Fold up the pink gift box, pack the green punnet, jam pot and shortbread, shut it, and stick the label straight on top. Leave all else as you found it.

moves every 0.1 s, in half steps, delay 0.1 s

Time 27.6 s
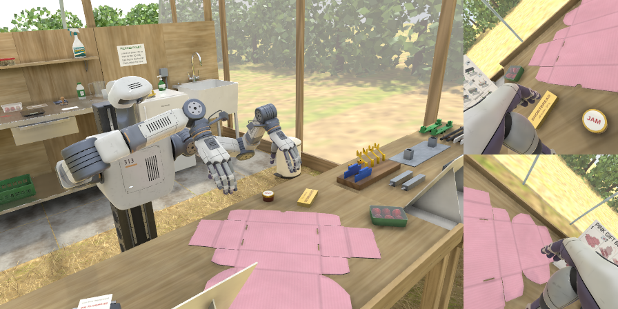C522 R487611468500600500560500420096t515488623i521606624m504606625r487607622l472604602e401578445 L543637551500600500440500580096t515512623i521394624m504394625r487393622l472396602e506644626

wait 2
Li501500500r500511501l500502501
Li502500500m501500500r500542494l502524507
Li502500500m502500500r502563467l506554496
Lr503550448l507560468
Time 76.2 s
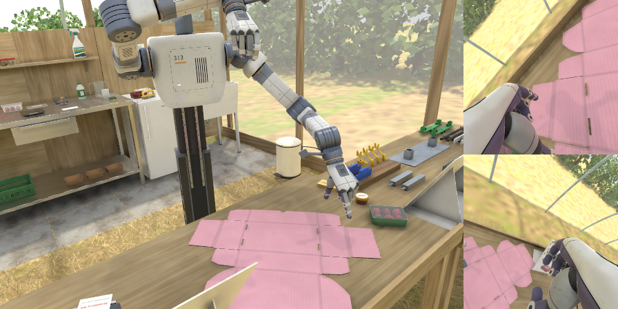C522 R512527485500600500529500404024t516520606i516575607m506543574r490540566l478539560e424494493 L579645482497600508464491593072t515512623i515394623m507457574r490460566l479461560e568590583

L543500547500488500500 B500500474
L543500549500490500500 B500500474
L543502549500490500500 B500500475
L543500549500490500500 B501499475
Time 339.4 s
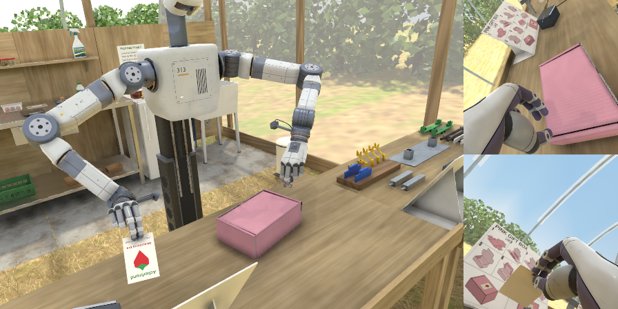C522 R435625427537547420520412457000t515542623i523554625m506553625r490543556l478542551e350570489 L542630501500600500547500588021t515471624i524435625m506435625r490460566l478461560e578558596

R586498564500484500500
R588498564500484500500e530536495
R588496564500484500500e534536493
R588496564500484498500e536540495
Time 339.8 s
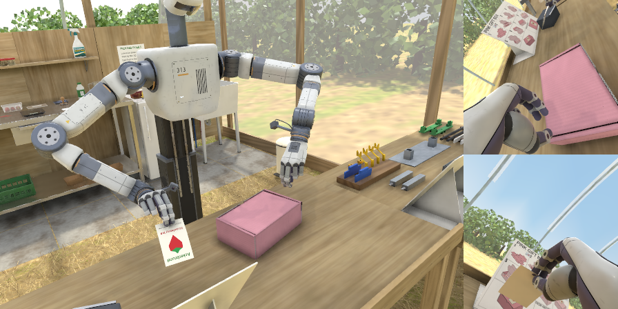C522 R452625440545547425525412459000t515542623i523554625m506553625r490543556l478542551e355577489 L542630501500600500547500588021t515471624i524435625m506435625r490460566l478461560e578558596

R588498566500484498500e538544499
R586498566500486500500e542544501
R586496564500486500500e546544501
R588496564500484500500e548542501
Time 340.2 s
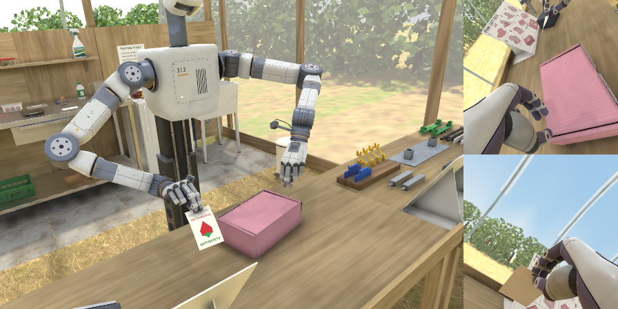C522 R470624454553547429528412462000t515542623i523554625m506553625r490543556l478542551e363586488 L542630501500600500547500588021t515471624i524435625m506435625r490460566l478461560e578558596

R588498566500484500500e552544503
R588498566500484500500e556542504
R588498564500484500500e560540504
R588496564500484500500e564538506
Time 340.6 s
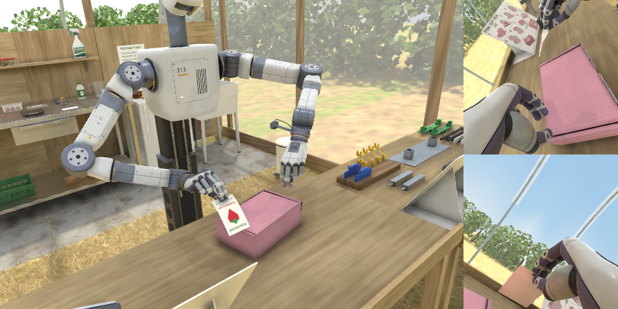C522 R488624467560547435532412466000t515542623i523554625m506553625r490543556l478542551e373595489 L542630501500600500547500588021t515471624i524435625m506435625r490460566l478461560e578558596

R588498564500486500500e566538508
R588496564500486500500t499506498e568536510
R588496564500484500500e570532510
R580498560500486500500e566526512
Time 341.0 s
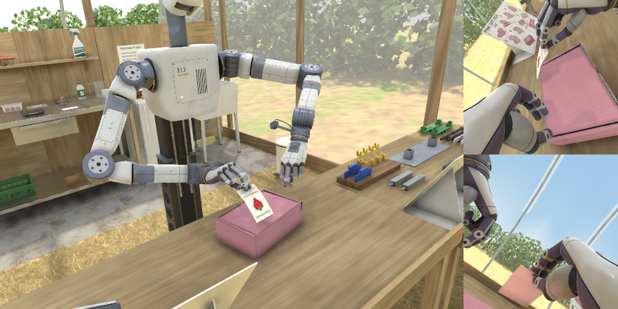C522 R507623481566547442535412469000t515542623i523553624m506553625r490543556l478542551e387603491 L542630501500600500547500588021t515471624i524435625m506435625r490460566l478461560e578558596

R553498541500490500500
hold
hold
L498500500
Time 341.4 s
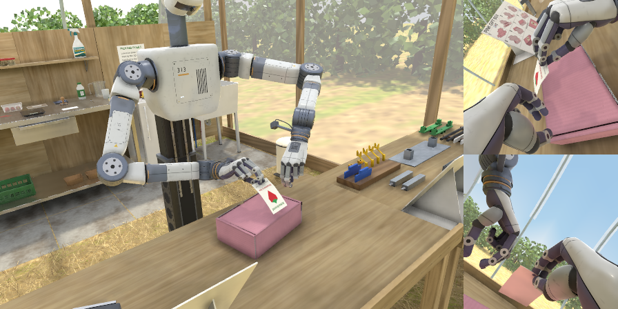C522 R516622488569547445537412471000t514542623i523553624m506553625r490543556l478542551e396606493 L543630501500600500547500588021t515471624i524435625m506435625r490460566l478461560e578558596

hold
hold
R488516496
R474530495 L496502496
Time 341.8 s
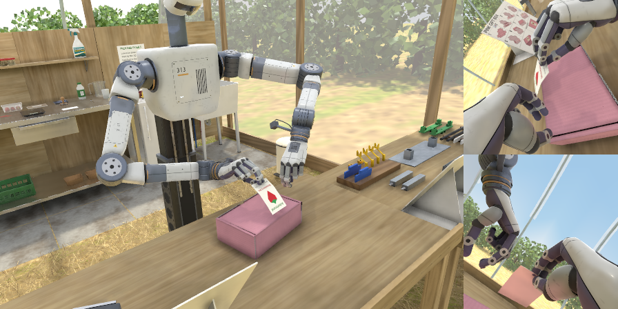C522 R515623488570547446537412471000t514542623i523553624m506553625r490543556l478542551e396606492 L542630501500600500547500588021t515471624i524435625m506435625r490460566l478461560e578558596

R468536501 L477508479500506500500
R472530511 L455516459500512500500
R476532517 L443522448500516500500e476516431
R479534519 L442524446500516500500
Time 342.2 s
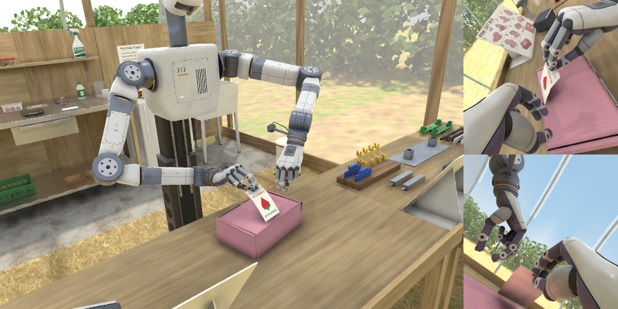C522 R510629489570547446537412471000t514542623i523553624m506553625r490543556l478542551e392607494 L537632496500600500551500586021t515471624i524435625m506435625r490460566l478461560e577560591

R479540519 L442522446500518500500
R481542519 L443522448500518500500
R484544516 L443522448500516500500
R486542514 L447520451500514500500
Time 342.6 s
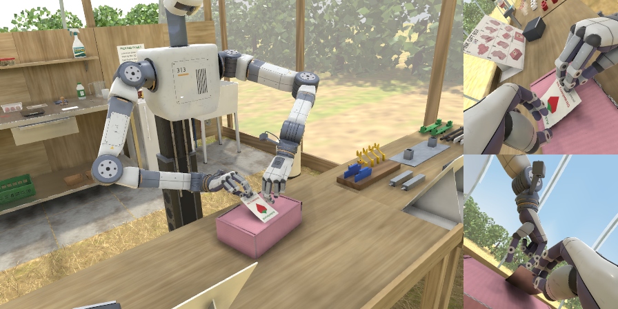C522 R505637492570547445537412471000t514542623i523553624m506553625r490543556l478542551e389608497 L525637485500600500562500579021t515471624i524435625m506435625r490460566l478461560e570564577

R492528508e504504504 L465514467498510500500
L488504486
hold
hold
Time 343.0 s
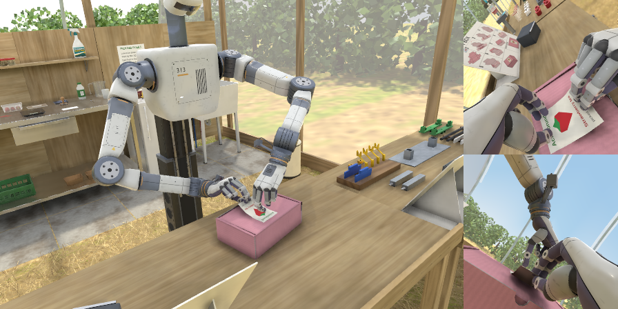C522 R504642493570547445537412471000t514542623i523553624m506553625r490543556l478542551e390610498 L519639479500600500566500575021t515471624i524435625m506435625r490460566l478461560e565567569

hold
R500500498
hold
R500500496
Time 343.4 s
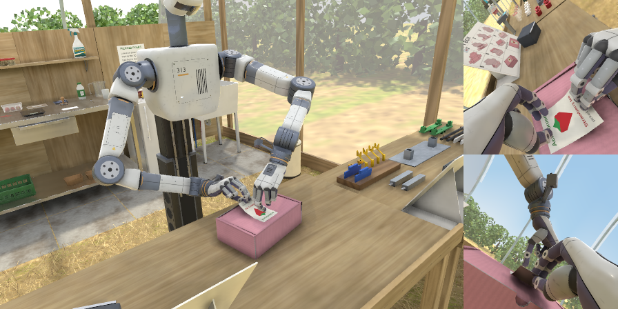C522 R504642493570547446537412471000t514542623i523553624m506553625r490543556l478542551e390610498 L519639479500600500566500575021t515471624i524435625m506435625r490460566l478461560e565567569

hold
hold
hold
R502500502500504500500 L500516498e496502494
R504500504500506500500 L502530496
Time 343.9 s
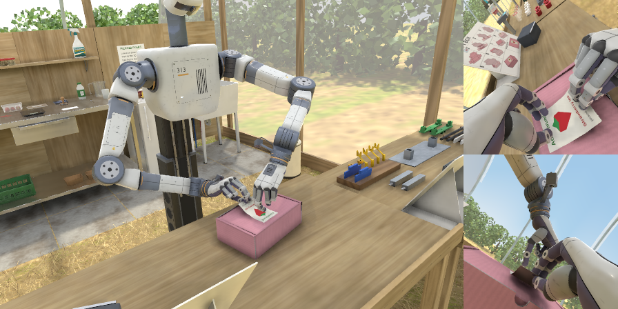C522 R504642493570547446537412471000t514542623i523553624m506553625r490543556l478542551e390609498 L519639479500600500566500575021t515471624i524435625m506435625r490460566l478461560e565567569

L502534498
L504528498
L502520498
L500514498
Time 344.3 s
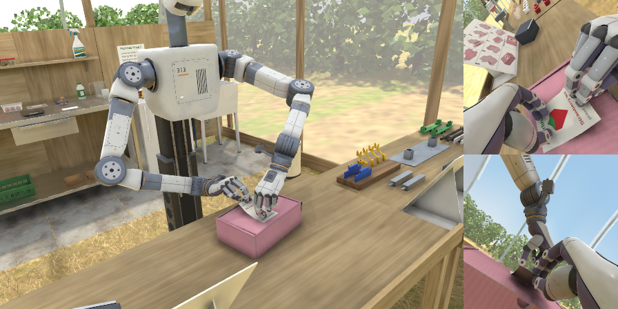C522 R505642493568547444536412470000t514542623i523553624m506553625r490543556l478542551e391610499 L520645479500600500566500575021t515471624i524435625m506435625r490460566l478461560e563570568

L500510502
L500510502
hold
hold
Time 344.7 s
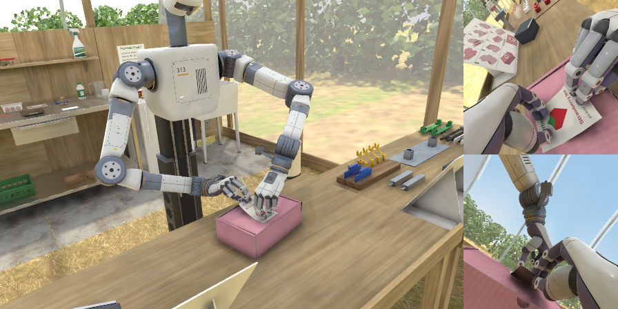C522 R505642494568547444536412470000t514541623i523553624m506553625r490543556l478542551e391610499 L520645479500600500566500575020t515471624i524436625m506436625r490460566l478461560e563571568

R500502500
Rt500505499i499497499
R502500500504500502500t500502500i500499500m500499500 Lm500499501
R504496498506500506500t500499500i500501500m500501500
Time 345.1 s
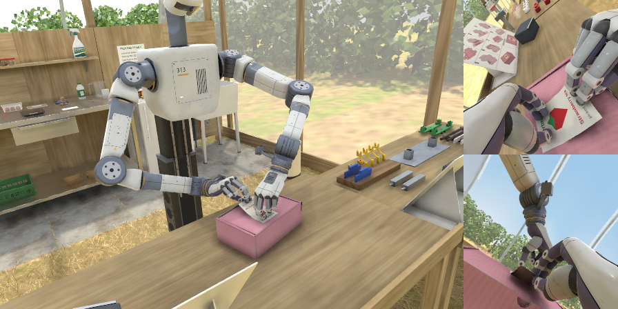C522 R504642494568547444536412470000t514541623i523553624m506553625r490543556l478542551e391611499 L520645479500600500566500575020t515471624i524436625m506436625r490460566l478461560e563571568

R506496494508500510500t500497500i500503500m500503500 Lt499500500
R508496494510500510500t500495500i500505500m500506500
R508496492510500510500t501492500i500506500m500507500r500498504l501498503
R506496494510500510500t501492500l500499503
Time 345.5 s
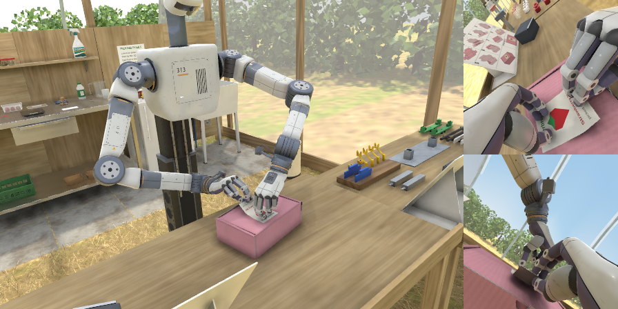C522 R505642493565553446541415466003t514538624i523556625m506556625r490543556l478542551e390610499 L520645479500600500566500575021t515471624i524436625m506436625r490460566l478461560e563571568

R504498494508500510500t502493500r500498507l500499504
R504502496508500510500i500502501r500500504l500499502
R502502498510500512500r500500502l501498504 Lm500498501
R498500500512500512500t502499501r500500502
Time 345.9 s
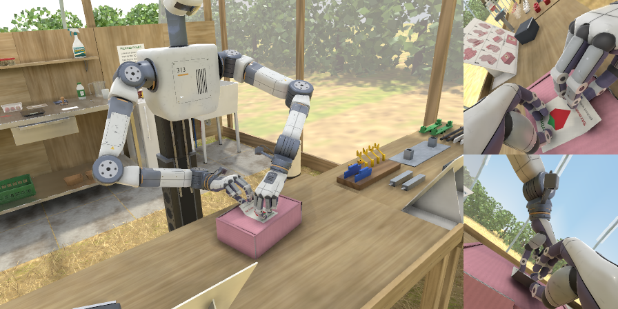C522 R506641492562561450546421461016t514530624i523561625m506561625r490541562l478540555e390609497 L520645479500600500566500575021t515471624i524436625m506436625r490460566l478461560e563571568

R498498502512500514500m500501501l501499503
R496500504512500514500t501502501r500500502
R494498506512500514500t501503500r500500502l500500502
R492498508512500512500
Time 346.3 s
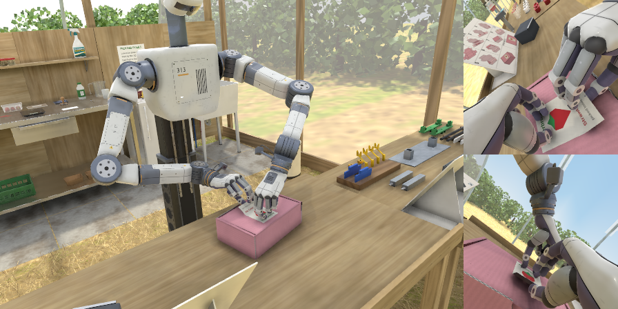C522 R505642493555570455553429454018t515528625i523562626m506562626r490541564l479539558e389608496 L520645479500600500566500575021t515471624i524436625m506436625r490460566l478461560e563571568

R490496512508500508500t501502499r500499501
R484496516506500504500t500502499 Lt499500501m501497501
R480498517500500500500
R479496519496500496500e484498504
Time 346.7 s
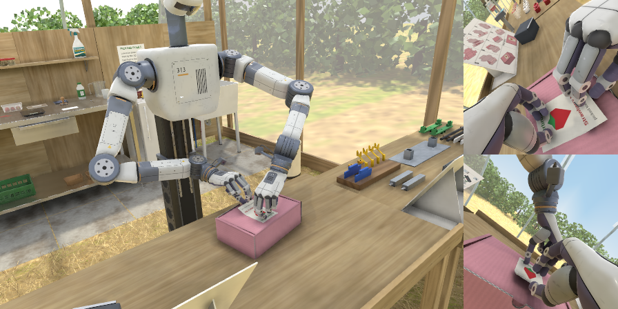C522 R503642495551576460557435450015t516532624i523562626m506562626r490540566l478539560e388607496 L520645479500600500566500575020t516471624i524435625m506435625r490460566l478461560e563571568

R475496523492500492500t499500500
R475496523490500488500 Lt498501500m500499501
R484498514492500490500
R496500504 Lm499499501
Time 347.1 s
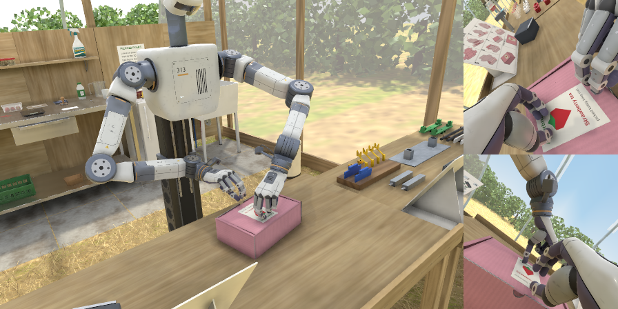C522 R498640500555571456554430453015t515532624i523562626m506562626r490540566l478539560e384607498 L520645479500600500566500575021t516471625i524435625m507434626r490460566l478461560e563571568

hold
Lt498501499
Lm500499500
hold
Lt499500500
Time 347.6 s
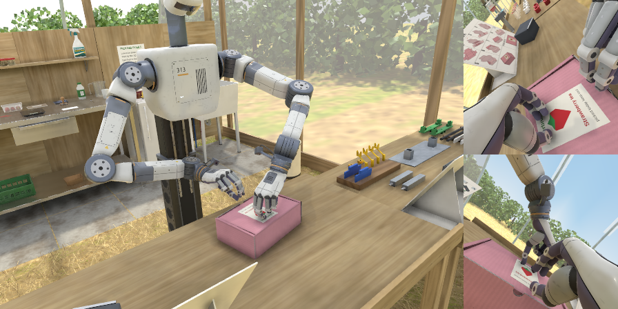C522 R498640500556569455552428455015t515532624i523562626m506562626r490540566l478539560e383608499 L519645479500600499566500575022t515472624i524435625m506435625r490460566l478461560e563571568

R502502498 Li500501500
Lt500495499i500503499m500502499r500500498l501499499
Lt501493499i500504499m500504499r500500497l501500497
Lr500500497l501500497
Lt500501501i500497501m500499501r500500501l500500501
Lm500497501l500500502
